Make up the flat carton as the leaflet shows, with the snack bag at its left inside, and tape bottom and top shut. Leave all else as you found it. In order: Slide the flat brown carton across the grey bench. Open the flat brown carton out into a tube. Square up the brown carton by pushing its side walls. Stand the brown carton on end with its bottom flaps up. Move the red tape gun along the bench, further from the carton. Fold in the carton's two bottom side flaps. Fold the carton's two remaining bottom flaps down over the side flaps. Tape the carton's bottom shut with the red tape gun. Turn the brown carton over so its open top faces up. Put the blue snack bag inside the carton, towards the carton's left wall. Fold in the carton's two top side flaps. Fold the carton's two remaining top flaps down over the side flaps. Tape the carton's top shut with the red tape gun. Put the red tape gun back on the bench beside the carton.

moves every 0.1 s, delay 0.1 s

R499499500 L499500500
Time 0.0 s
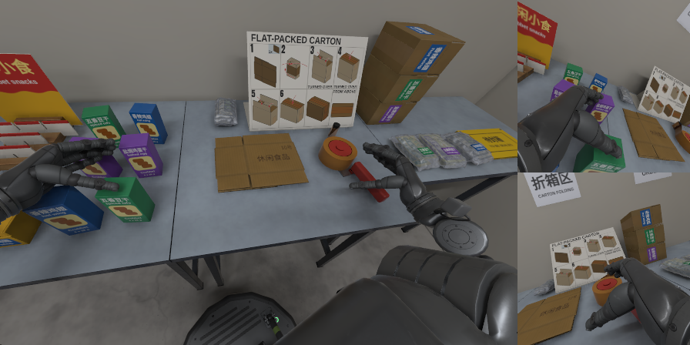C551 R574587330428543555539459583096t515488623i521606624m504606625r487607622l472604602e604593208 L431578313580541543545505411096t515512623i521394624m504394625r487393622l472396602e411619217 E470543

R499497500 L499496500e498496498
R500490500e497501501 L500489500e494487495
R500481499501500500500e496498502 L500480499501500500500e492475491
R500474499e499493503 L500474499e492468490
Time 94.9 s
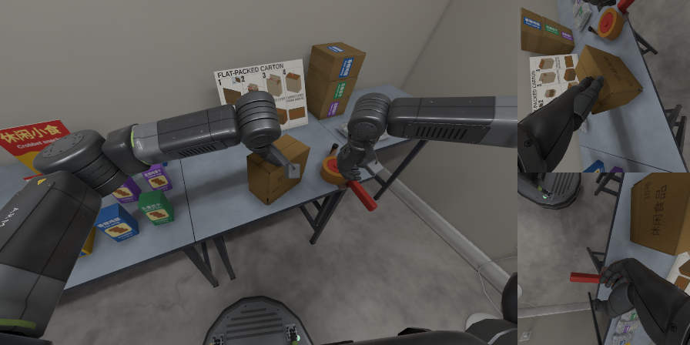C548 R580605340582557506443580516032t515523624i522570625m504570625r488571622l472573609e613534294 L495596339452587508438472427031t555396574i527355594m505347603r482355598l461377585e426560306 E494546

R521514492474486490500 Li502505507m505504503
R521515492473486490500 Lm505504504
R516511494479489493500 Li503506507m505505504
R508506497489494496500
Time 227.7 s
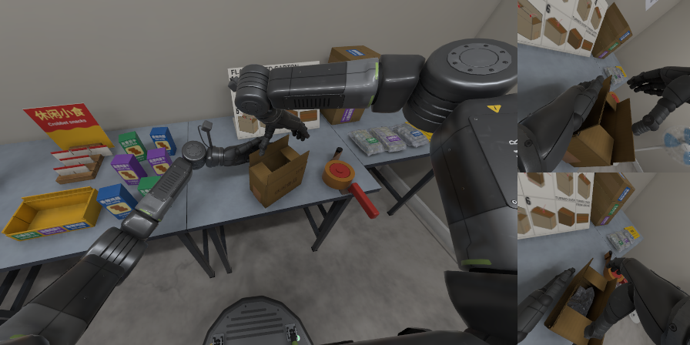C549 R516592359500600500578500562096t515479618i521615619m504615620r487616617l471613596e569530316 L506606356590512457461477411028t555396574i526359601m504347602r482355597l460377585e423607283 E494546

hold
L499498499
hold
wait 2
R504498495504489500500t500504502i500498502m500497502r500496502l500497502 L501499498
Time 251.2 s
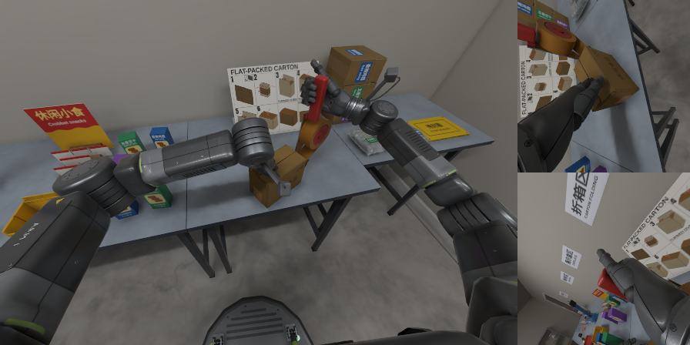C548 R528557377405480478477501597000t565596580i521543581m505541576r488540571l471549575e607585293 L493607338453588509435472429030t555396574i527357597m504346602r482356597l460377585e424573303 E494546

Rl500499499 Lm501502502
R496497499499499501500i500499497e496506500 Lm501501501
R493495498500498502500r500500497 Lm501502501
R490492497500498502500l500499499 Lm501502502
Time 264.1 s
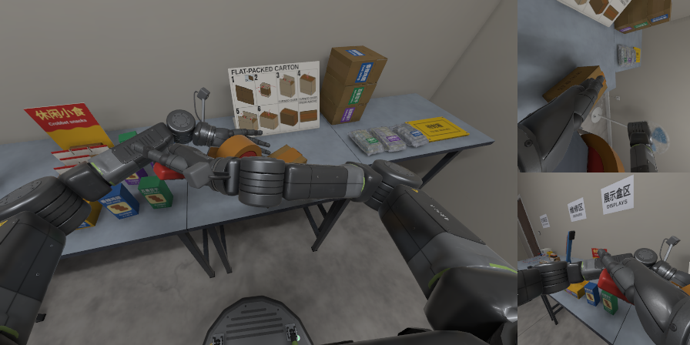C548 R449576308422561485456464582000t564597579i521539578m505539574r488538570l471546570e568583314 L503586350589493455463430439030t555396574i527357597m504346602r483355596l460378587e404576293 E494546

R492511492505500494500 Lr494498497
R493511492505500493500 Lr493497496l494495492
R494512493506500493500e489498503
R495513494505500494500e492501502 Lr493499498
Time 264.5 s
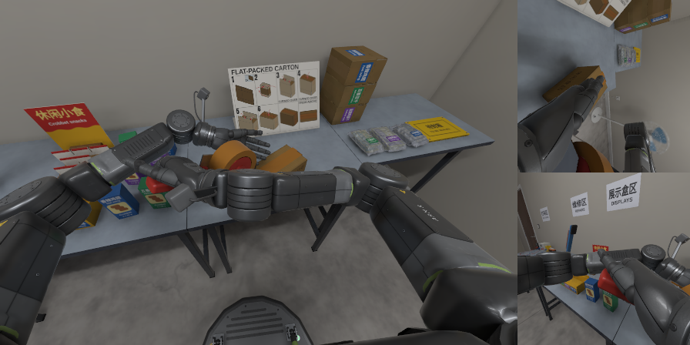C548 R446581305426567489454462580000t564597579i521539578m505539574r488538570l471546570e564585314 L503586350589493454463430439030t555396574i527357597m504346602r483354596l460378586e404576294 E494546

R496514496505500495500e493502500 Lr493499498l495495491
R496514496504500495500e494502501 Ll495494490
R497514496504500495500e495501501 Ll495494491
R498514497504500495500e496502500 Lr493499499l495495491
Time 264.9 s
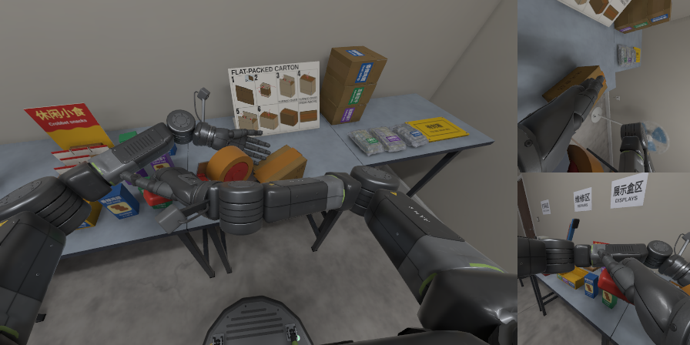C548 R444587303429570492452461578000t564597579i521539578m505539574r488538570l471546570e561587313 L503586350589492455463430439030t555396574i527357597m504346602r483354596l460377586e404576294 E494546

R501511499e499501500
R503507501503500496500e502499501
R505501503e504496503 Lr493500499l495496493
R505496504e504493504 Lr493501500
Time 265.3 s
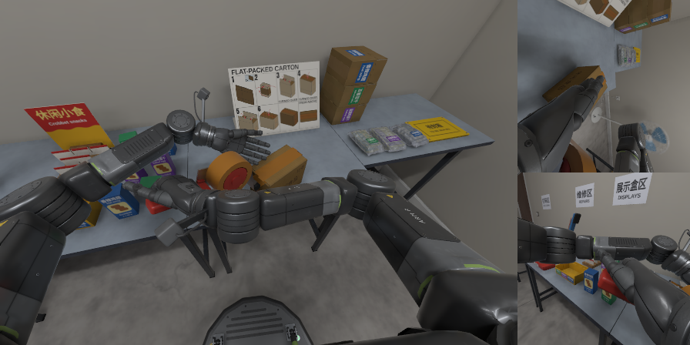C548 R444592303432573494450460577000t564597579i521539578m505539574r488538570l471546570e562588312 L503586350589492455463430439030t555396574i527357597m504346602r483355598l460378585e404576293 E494546

R504496503e504494504 Lr493500499l495495492
Re502494503 Lr493498496l495495493
Re500495503 Ll495494492
R501498499e499496503
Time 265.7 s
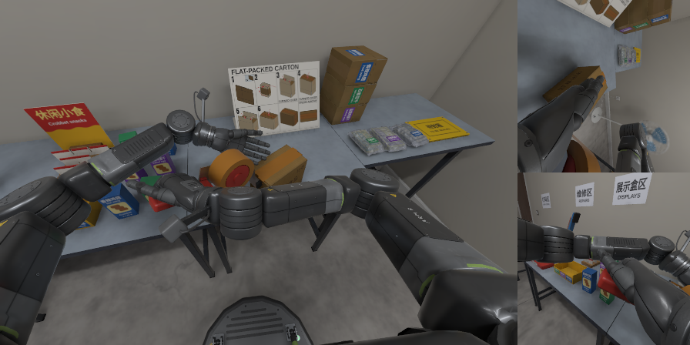C548 R445592304432573494450460577000t564597579i521539578m505539574r488538570l471546570e563588312 L503587350589493455463429439030t555396574i527357597m504346602r482356598l460378585e404576293 E494546

Re500497502 Ll495495493
Re500496502 Lr493498497l494495494
Re500496502
R502498500e501496502 Ll494496494
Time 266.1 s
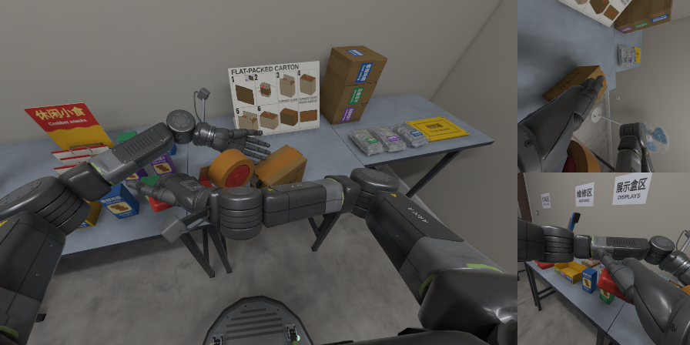C548 R445591304432573494450460577000t564597579i521539578m505539574r488538570l471546570e563588313 L503586350589492455463429440030t555396574i527357597m504346602r482355597l460377585e404576294 E494546

R504498502e503495502 Ll494495492
R504498503e504495503
Re501496503
Re501496502 Lr494498498l494495491
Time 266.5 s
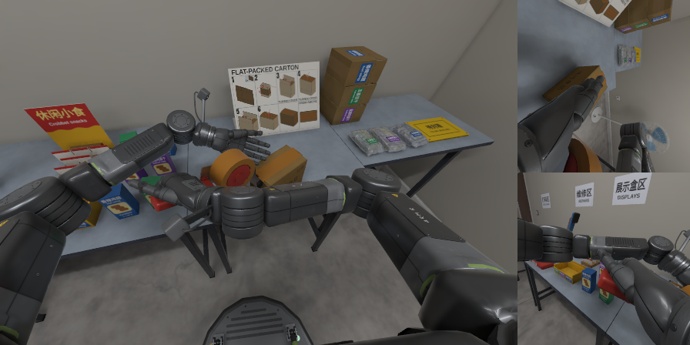C548 R445591305432573494450460577000t564597579i521539578m505539574r488538570l471546570e564588313 L503586350589493455463429440030t555396574i527357597m504346602r482355597l460377585e404576294 E494546

Re500496502 Lr494499499l494495492
Re501495502 Lr494499498
Re501495502 Lr494499498
Re501495502 Lr494498497l494495491
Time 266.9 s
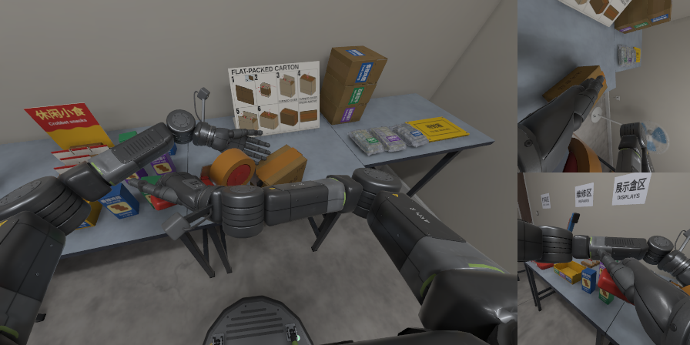C548 R446591305432573494450460577000t564597579i521539578m505539574r488538570l471546570e564588313 L503586350589492455463429440030t555396574i527357597m504346602r482355598l460377586e404576294 E494546

R503499500e502495503
R504499500e502495502
Re502495503 Lr494498497l494495492
Rl500500498e501496502 Ll494494490
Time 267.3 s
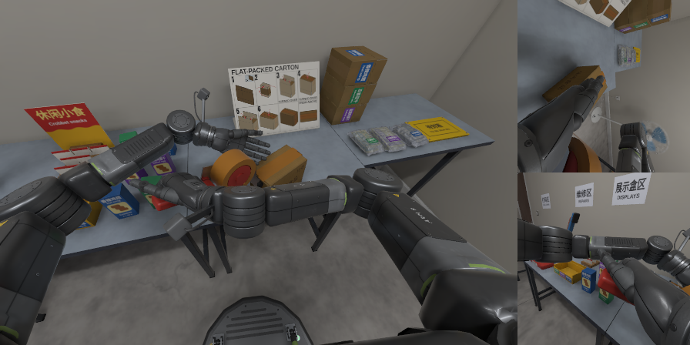C548 R446591305432573494450460577000t564597579i521539578m505539574r488538570l471546570e564588313 L503586350589492455463430439030t555396574i527357597m504346602r482355598l460377586e404576294 E494546

Re499495503 Lr494498496l494495491
Re499495503 Lr494497496l494494489
Re500495503 Lr495498496l494494490
Re500495503 Ll494495492
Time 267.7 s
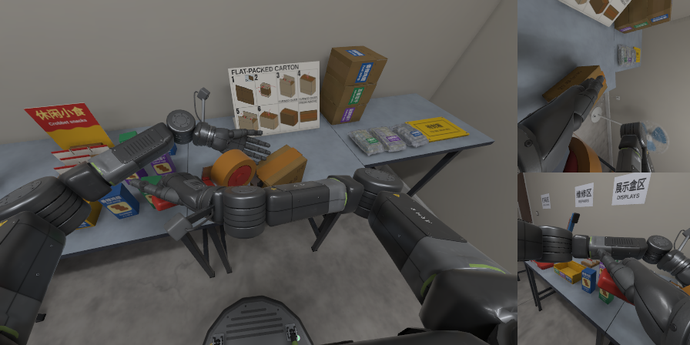C548 R446591305431573494450460577000t564597579i521539578m505539574r488538570l471546570e564588313 L503586350589492455463429440030t555396574i527357597m504346602r482355597l461377584e404576294 E494546

Re499495503 Lr495498496l494495491
Re499495503 Lr495499498l494496492
Re499495503 Lr495497496l494496493
R503499501e502495503
